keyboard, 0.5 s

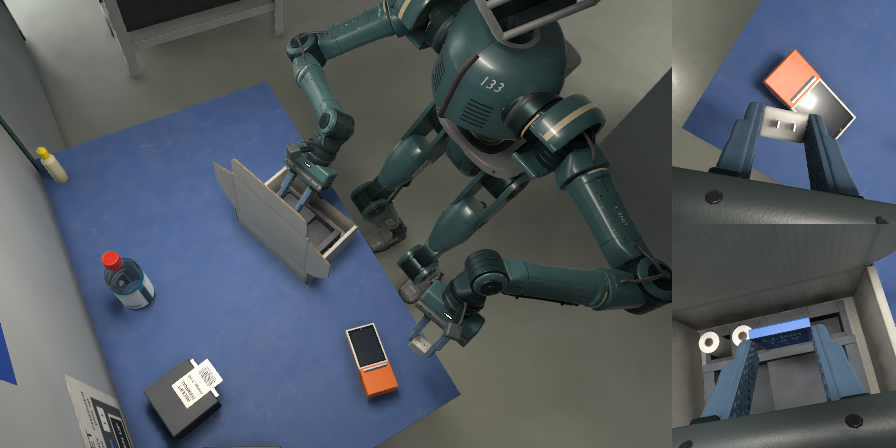R -15 1006 574, -45 75 -48, -74 0 68, 42. L 250 928 234, -32 88 -35, -74 -1 67, 33. Base. Camera 1136, 8 89 46, 100 -9 0

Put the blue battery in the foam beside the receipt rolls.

R> a12 f43 s20 x7 L> x7
